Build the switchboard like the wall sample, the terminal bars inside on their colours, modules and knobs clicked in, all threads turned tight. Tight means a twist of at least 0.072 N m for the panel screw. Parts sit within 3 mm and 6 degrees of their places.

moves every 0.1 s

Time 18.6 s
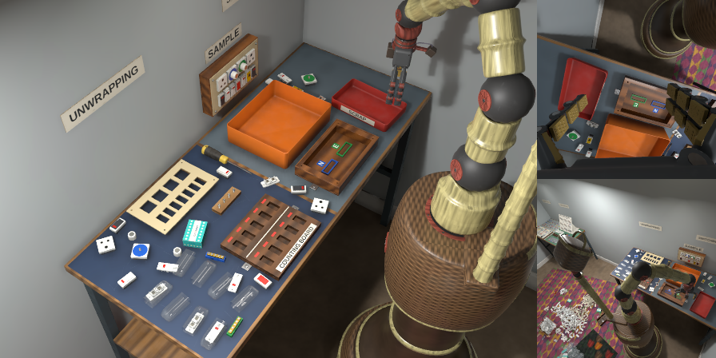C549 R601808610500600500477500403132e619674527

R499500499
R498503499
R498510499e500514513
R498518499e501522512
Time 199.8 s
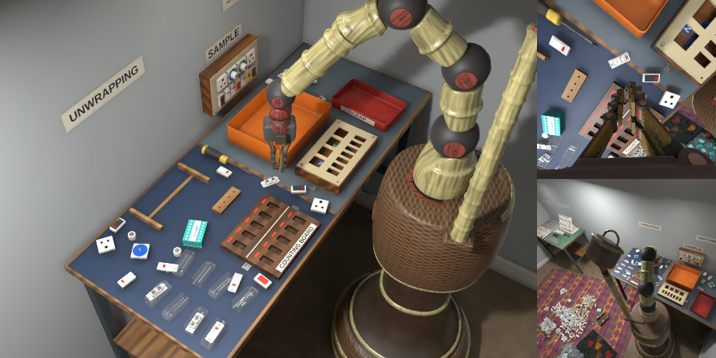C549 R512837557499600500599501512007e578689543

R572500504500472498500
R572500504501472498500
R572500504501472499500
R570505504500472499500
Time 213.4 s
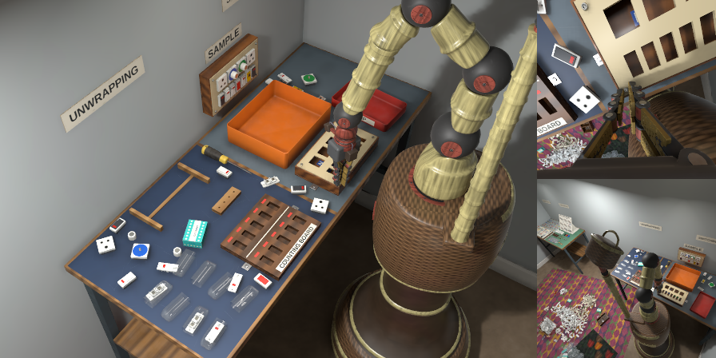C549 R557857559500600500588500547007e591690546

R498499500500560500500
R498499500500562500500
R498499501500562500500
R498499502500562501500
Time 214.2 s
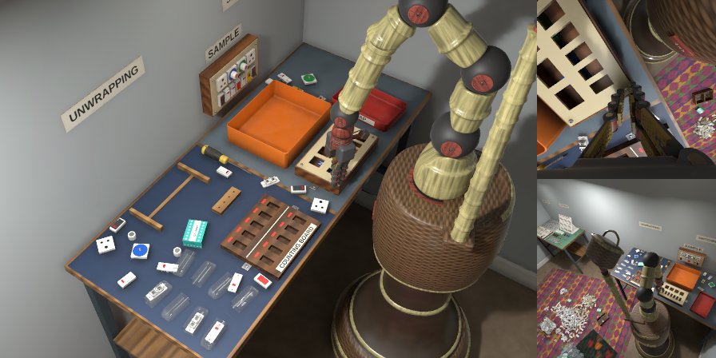C549 R555857560500600500536500407007e590690546

R501498503500562500500
R501498503500561500500
R502498503500561500500
R502498503500561500500
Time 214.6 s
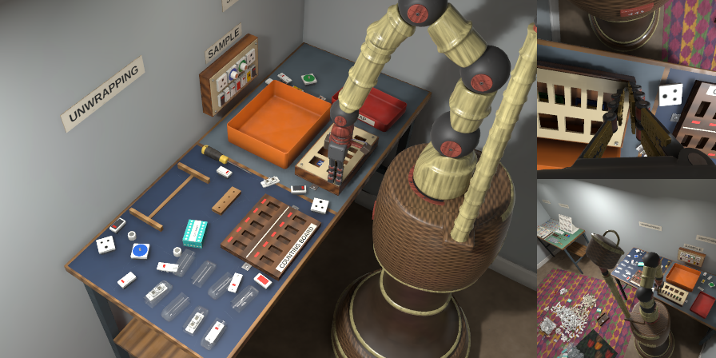C549 R555857561500600500453500412007e590690547

R503498503500562500500
R503498502500561500500
R503498501500561500500
R504498501500561500500
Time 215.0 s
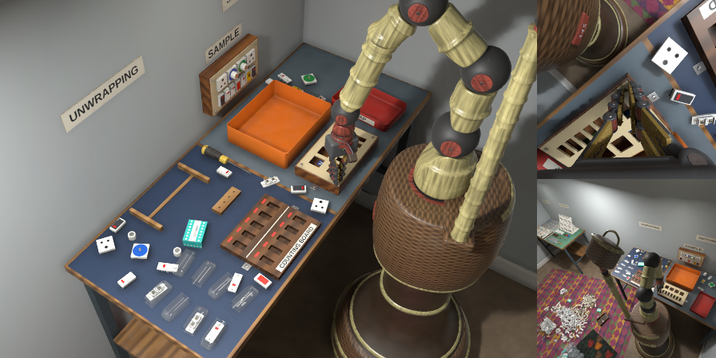C549 R556857562500600500403500476007e590690547

R504498500500561500500
R503498500500561500500
R503498499500561500500
R503498499500562500500
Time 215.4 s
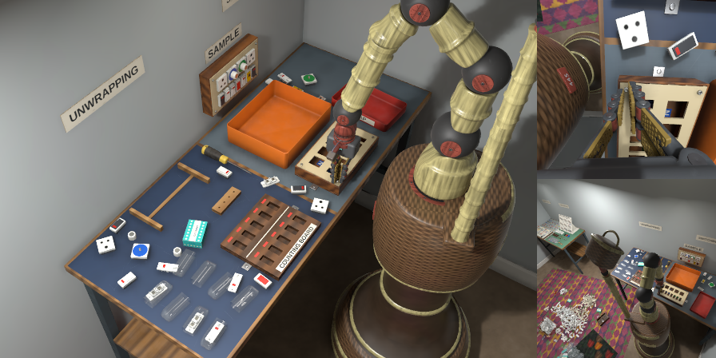C549 R558857562501600500418500557007e591690547

R502498498500561501500
R502498498500561501500
R501498497500561500500
R501498498500558500500
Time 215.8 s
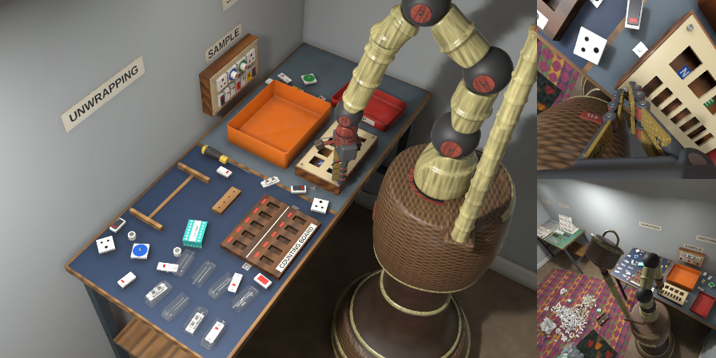C549 R558857561501600500489500599007e591690547

R500498499500538500500
hold
hold
R500498501500500501500
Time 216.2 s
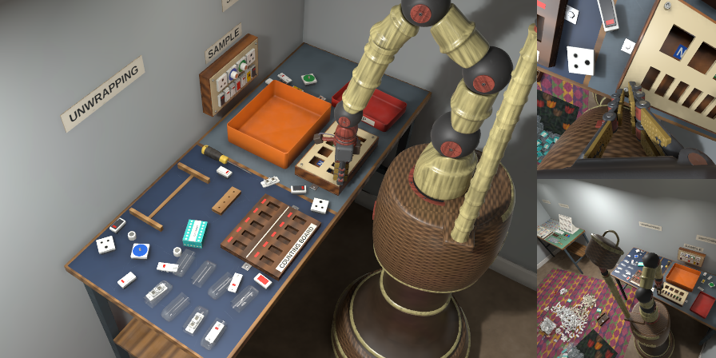C549 R558857560501600500512500599007e591690547

hold
hold
R500498501500500500510
R500498501500499500508
hold
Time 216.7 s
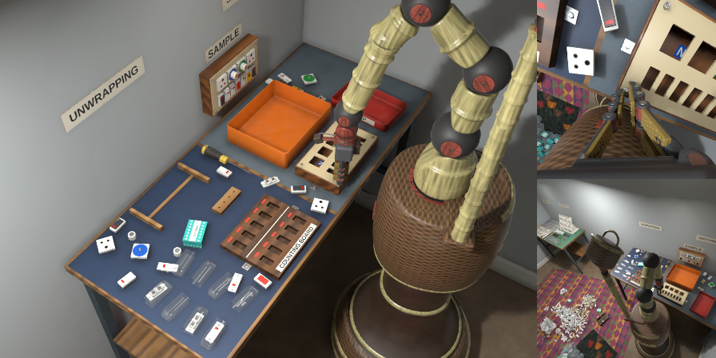C549 R558857560501600500512500599007e591690547

hold
R500498501500500501500
hold
hold
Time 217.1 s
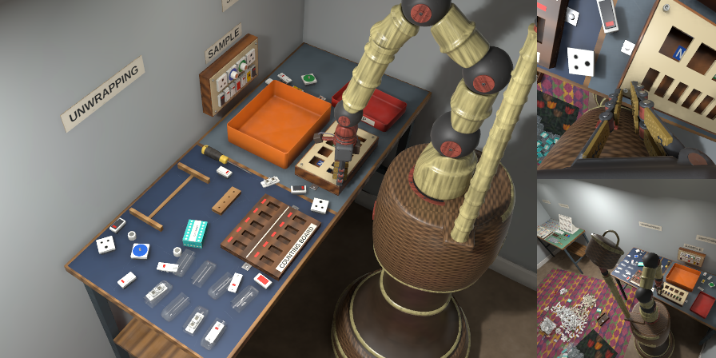C549 R558857560500600500512500599015e592690547

R502498500
hold
hold
hold
hold
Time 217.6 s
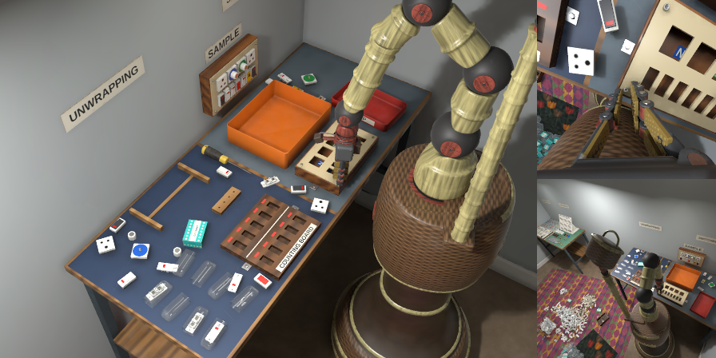C549 R558857560500600500512500599015e592690547

R501498501500491500500
R501498502500475500500
R500498503500459500500
R499499503500448500500
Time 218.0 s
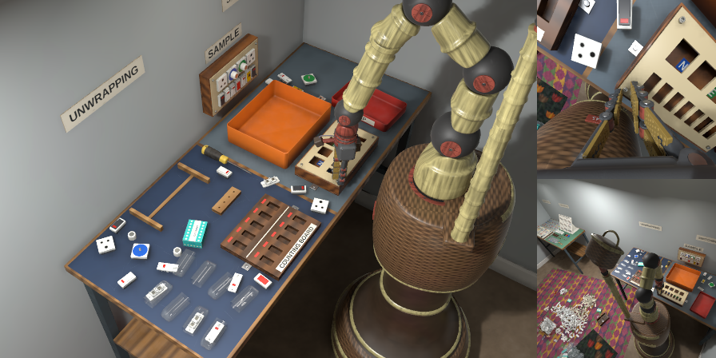C549 R558857561500600500482500598015e592690547

R499499503500442500500
R499499502500439500500
R499498502500439500500
R498498501500439500500
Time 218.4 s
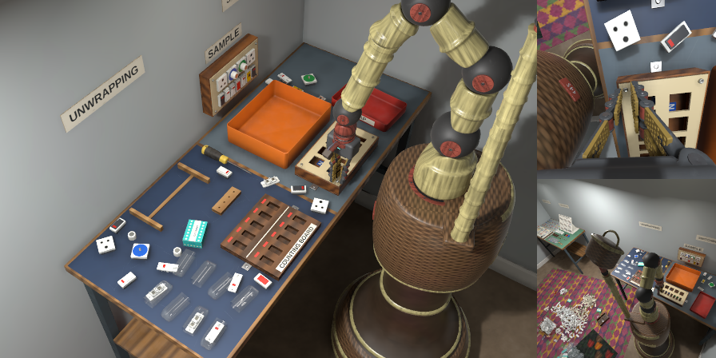C549 R557857562501600500416500554015e591690547

R498499501500440500500
R498499500500440500500
R498499500500439500500
R498498499500439500500
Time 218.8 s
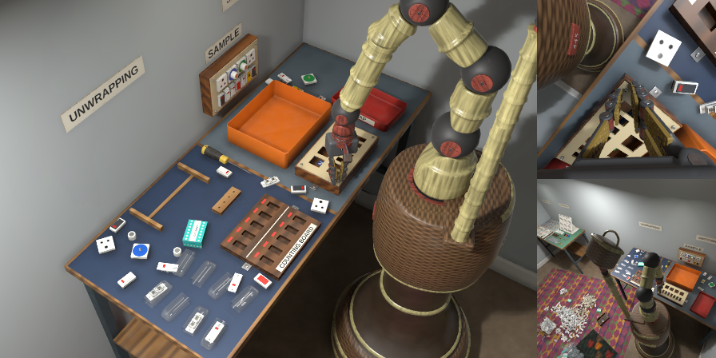C549 R556857562500600500404500473015e590690547

R499499498500439500500
R499499497500440500500
R500499497500440500500
R500498497500440500500
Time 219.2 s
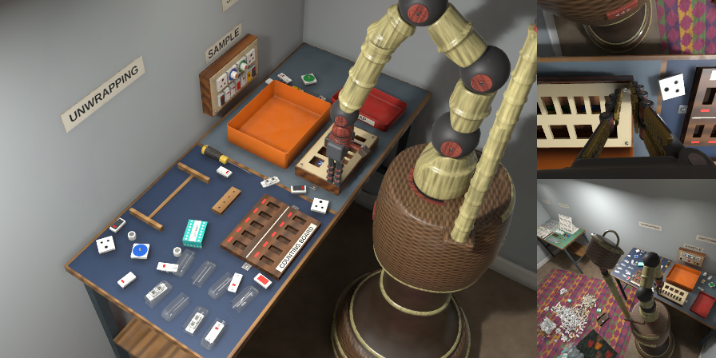C549 R555857561500600501456501410015e590690547

R501499497500439500500
R501499497500439500500
R502499498500439500500
R502498498500440500500
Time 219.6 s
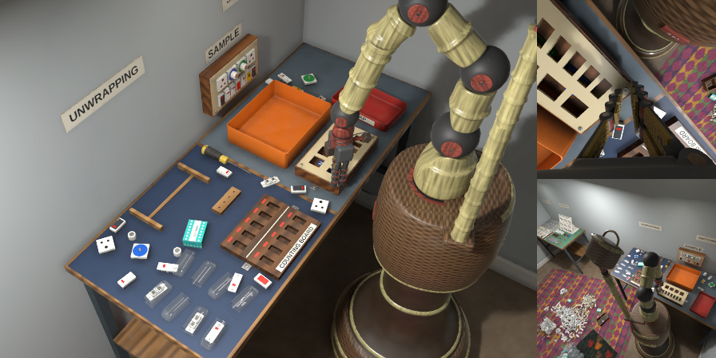C549 R555857560500600500537500407015e590690546

R503498498500440500500
R504499498500439500500
R504499499500439500500
R504499500500440500500
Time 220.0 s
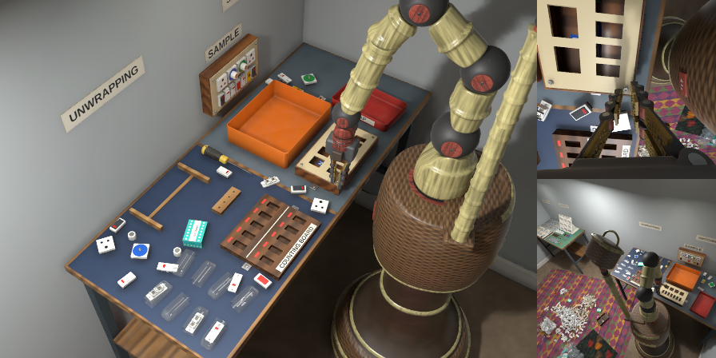C549 R556857559500600500594500466015e590690546

R504498501500440500500
R505499501500439500500
R505499502500439500500
R504500502500439500500
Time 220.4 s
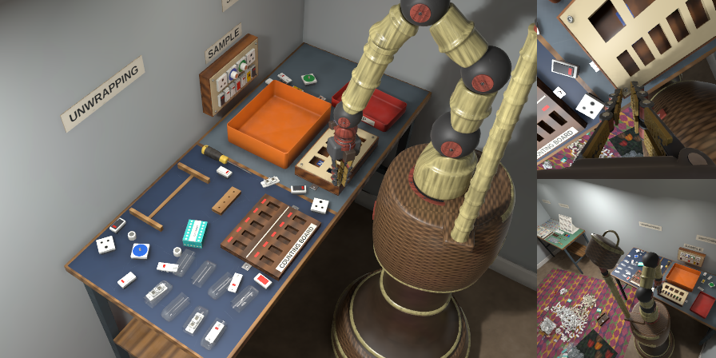C549 R557857559500600500588500547015e591689546

R503500502500452500500
R502500501500474500500
hold
hold
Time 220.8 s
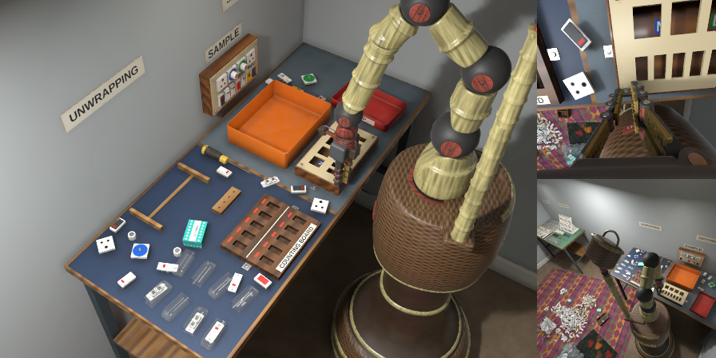C549 R558857559500600500560500580015e591690547

hold
hold
R501499500500501500485
hold
hold
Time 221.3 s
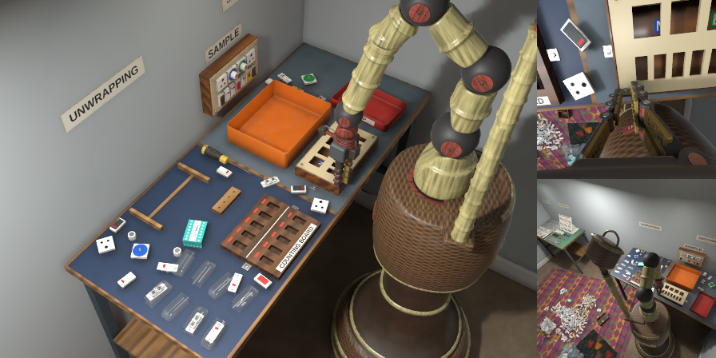C549 R558857559500600500561500580015e590690547

hold
R501498501500501501500
R500498501500504501500
R500498500500513500500
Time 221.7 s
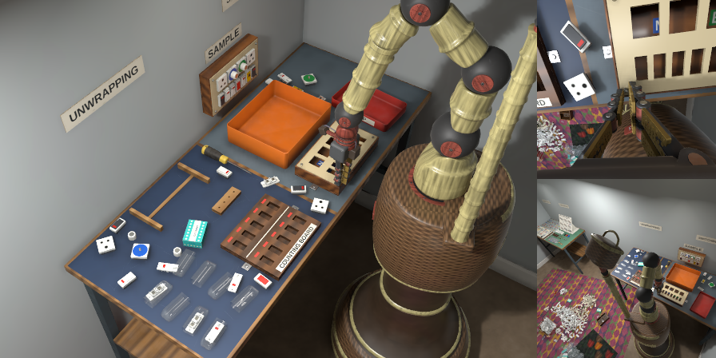C549 R558857559500600500564500577008e591690547

R500498500500526500500
R499498499500542500500
R499498499500554500500
R498498499500559500500
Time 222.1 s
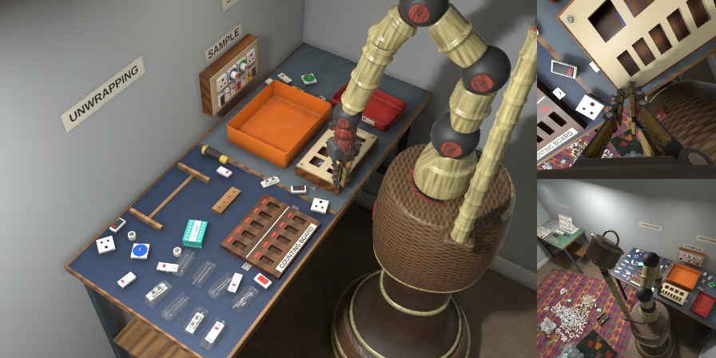C549 R557857559500600500596500527007e590690546

R498498500500561501500
R498498500500561501500
R498498501500562501500
R498498502499561500500
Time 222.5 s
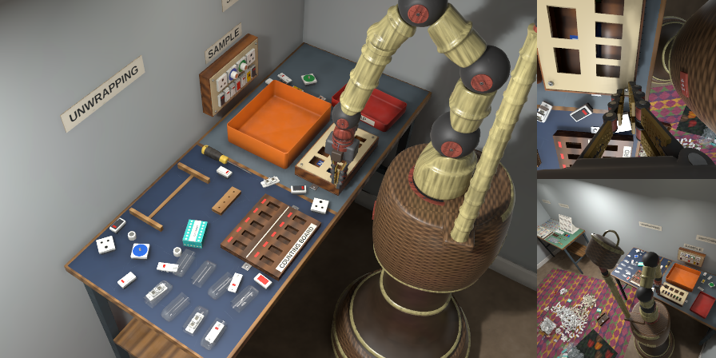C549 R556857559500600501584500446007e590690546

R498498502499561500500
R499498502500561500500
R499498503500561500500
R500498503500562500500e501501500
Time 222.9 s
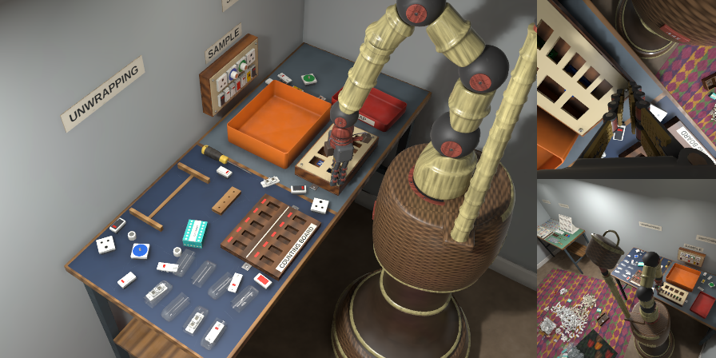C549 R555857560500600500515500401007e589690547

R500498503500562500500
R501498503501561500500
R502498503500561500500
R502498502500561501500
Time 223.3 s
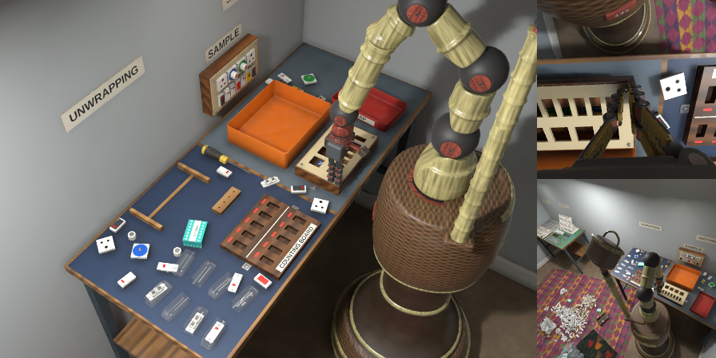C549 R555857561501600500436500423007e589691547

R503498502500562501500
R503498502500561500500
R503498501500561500500
R503498501500561500500
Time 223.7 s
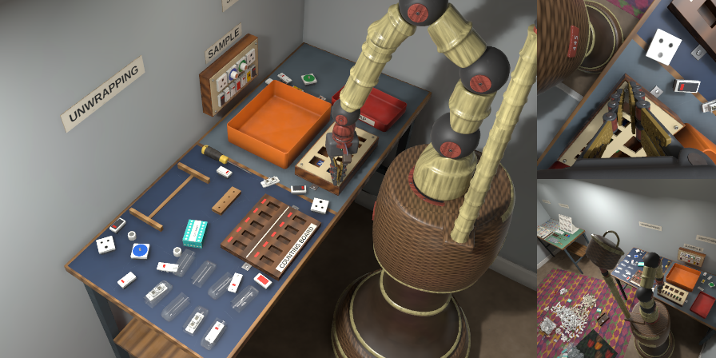C549 R556857562500600500400500497007e590690548

R503498500500562500500
R503498499500562500500
R503498499500561500500
R502498498500561500500
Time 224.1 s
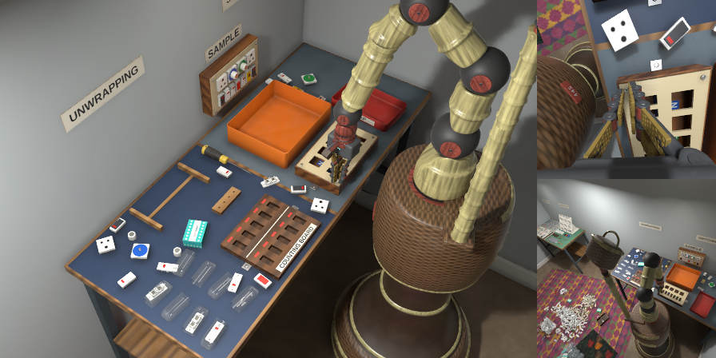C549 R558857561500600500432501574007e591690548

R502498498500561500500
R502498498500561500500
R501498498500557500500
R501498499500538500500
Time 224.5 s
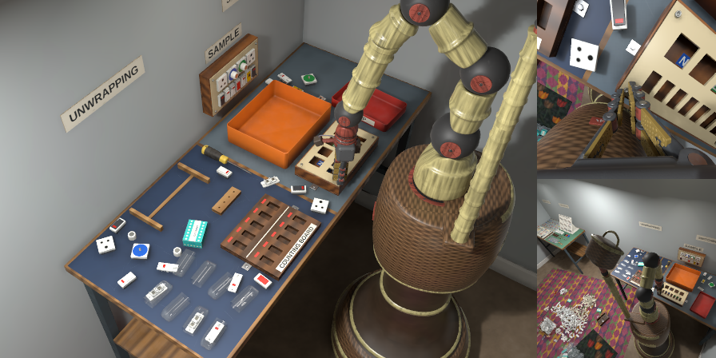C549 R558857560500600500506500600007e591690547

hold
hold
hold
R501498501500500501510
R501497501500500501508
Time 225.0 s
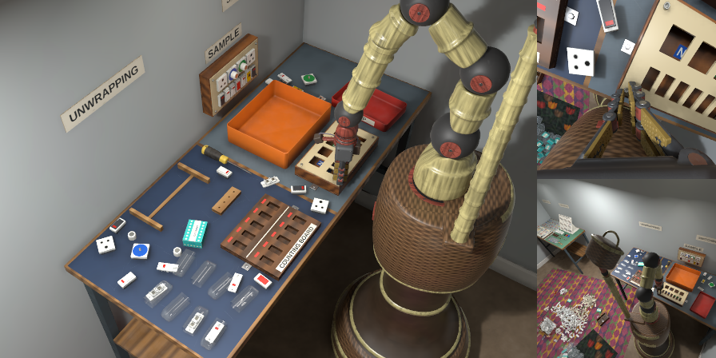C549 R558857560500600499513501599007e591690547

hold
R501498501500499500500
hold
R501499500
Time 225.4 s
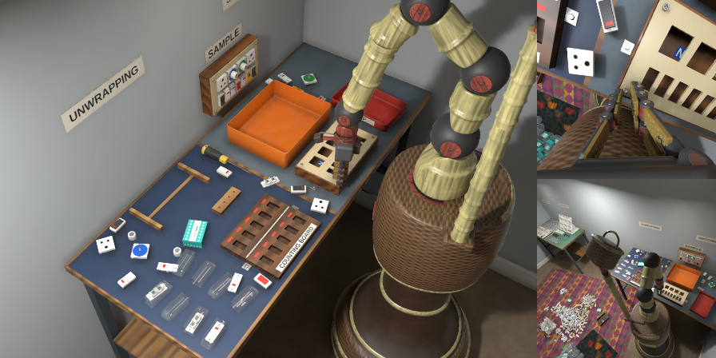C549 R558857560500600499512501599015e591690547

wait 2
R501498500
hold
R501498501500491500500
R501498502500475500500
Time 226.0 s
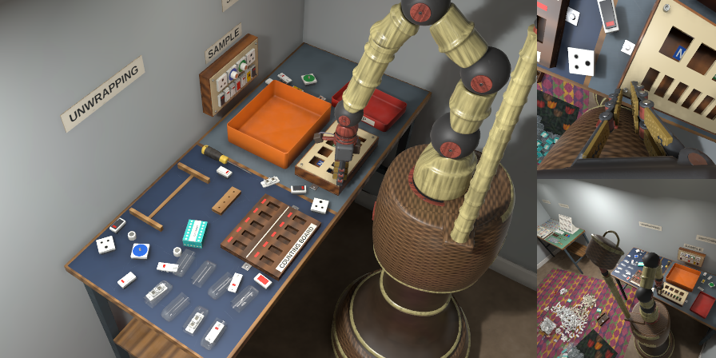C549 R558857560500600500508500600015e591690547

R501498502500459500500
R500499503500448500500
R499499503500442500500
R498499503500439500500
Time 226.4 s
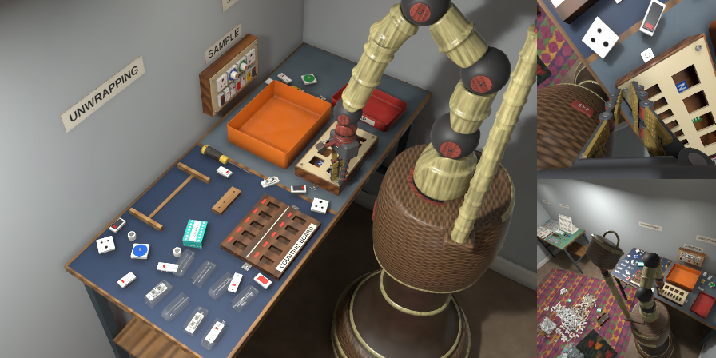C549 R558857561501600500446501584015e591690547

R498499502500439500500
R498499501500439501500
R498498501500440501500
R498498501500440500500
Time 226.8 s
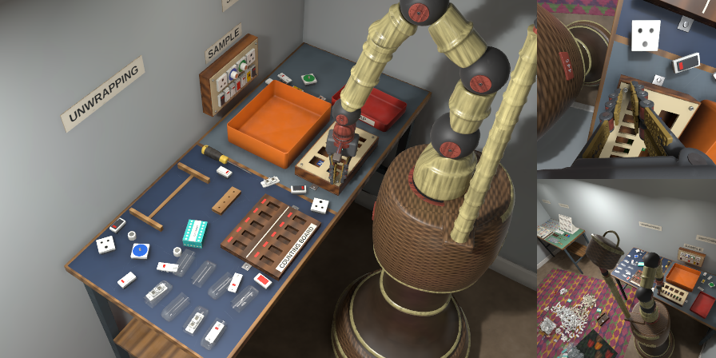C549 R556857562500600500401500515015e591690547

R498498500500439500500
R498499499500439500500
R499499498500440500500
R499499497500440500500
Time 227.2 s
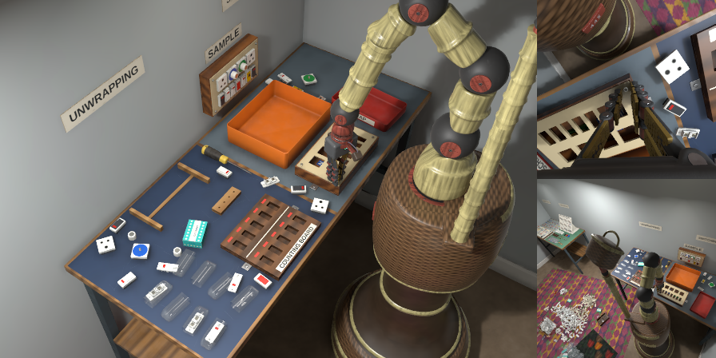C549 R555857561500600500423500437015e590690547

R499499497500439500500
R500499497500439500500
R501499497500440500500
R502498497500440500500
